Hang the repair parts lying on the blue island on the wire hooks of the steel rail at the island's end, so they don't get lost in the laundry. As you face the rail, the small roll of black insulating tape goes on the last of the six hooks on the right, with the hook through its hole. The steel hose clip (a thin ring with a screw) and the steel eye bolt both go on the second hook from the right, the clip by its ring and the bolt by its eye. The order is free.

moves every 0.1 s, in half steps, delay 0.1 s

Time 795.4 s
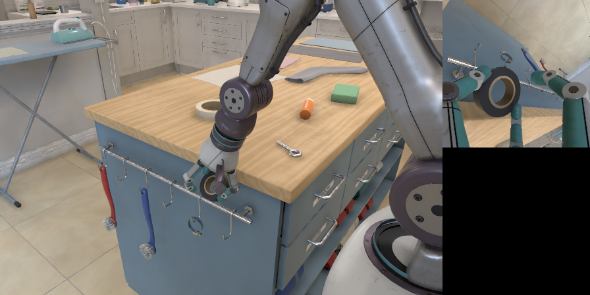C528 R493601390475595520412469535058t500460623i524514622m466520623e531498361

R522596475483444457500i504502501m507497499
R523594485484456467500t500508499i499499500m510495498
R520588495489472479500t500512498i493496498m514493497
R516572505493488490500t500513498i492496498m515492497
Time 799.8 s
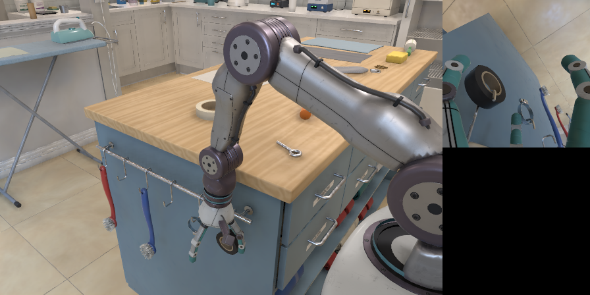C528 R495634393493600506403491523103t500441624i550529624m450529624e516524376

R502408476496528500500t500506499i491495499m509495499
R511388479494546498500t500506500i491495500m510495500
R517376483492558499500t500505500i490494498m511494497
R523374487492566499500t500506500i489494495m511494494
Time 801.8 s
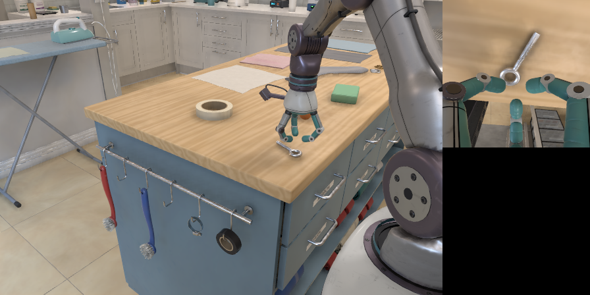C528 R544589429500600500587500549027t500480611i517510611m483510611e555502382

R500500500
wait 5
R500500500
hold
hold
R487506515500498500500
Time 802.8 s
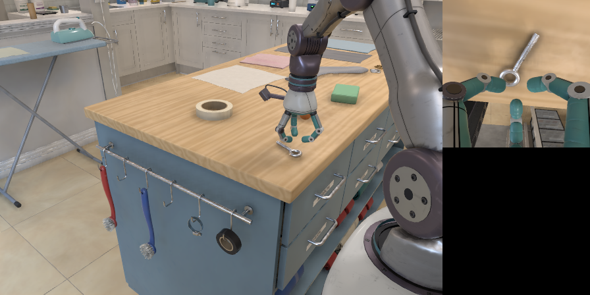C528 R543589429500600500587500549027t500480611i518510612m483510611e555503382

R478516529500496500500
R480528527
R487534517
R494536506
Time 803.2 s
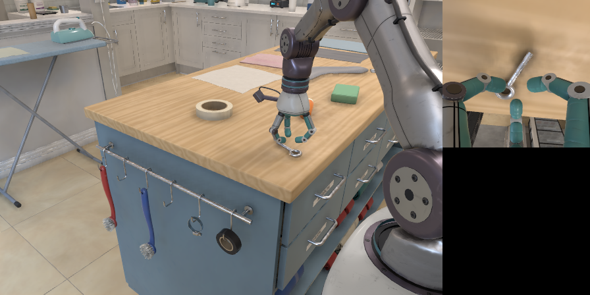C528 R540594434500600499586500551027t500480611i518510612m483510611e552509387

R500532502
R502518500
hold
R502506498t500505500i496498500m504498500
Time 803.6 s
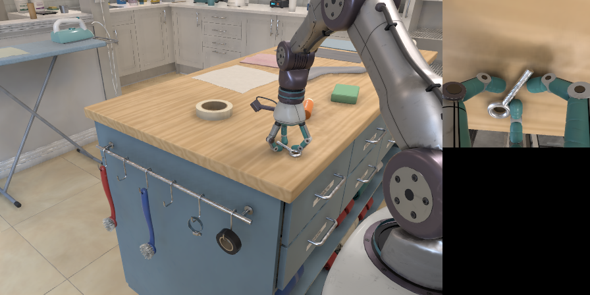C528 R539598435500600500586500551026t500480611i517510611m483510611e552510389

hold
hold
Rt500503501i496498501m503498501
Rm503498501
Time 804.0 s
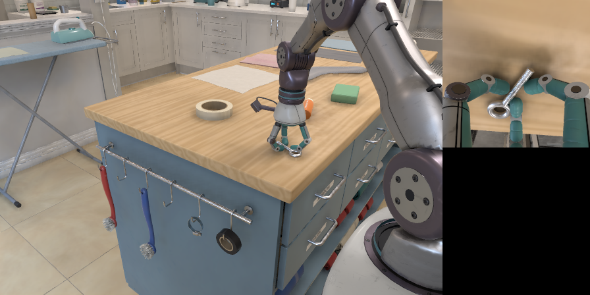C528 R539599435500600500586500551018t500485610i514508610m487508610e552510389

Rt500503501i497498501m503498501
Rt500503501i496498501m504498501
Rt500501501m504498501
Rt500498500i496498500m504498500
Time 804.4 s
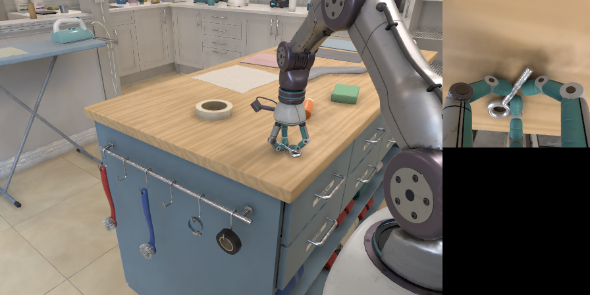C528 R539598435500600500586500551011t500488611i511506611m490506611e552510389

Ri496497500m504497500
R500506500500498500500i496497500m504497500
Ri496498500m504498500
Ri496498500m504498500
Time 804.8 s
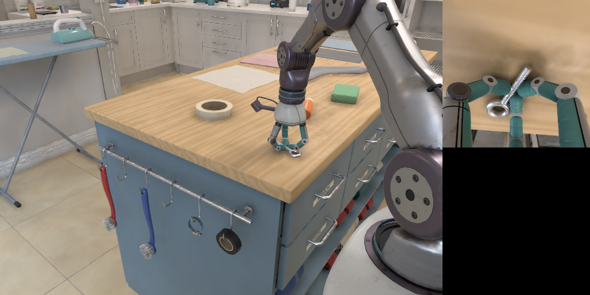C528 R540598435500600500586500551006t500486611i507504611m494504611e552510389

Ri498499500m502499500
Rt500503498i496498497m504498497
Rt500507497i492496494m507496494
Rt500509495i490494491m510494491
hold
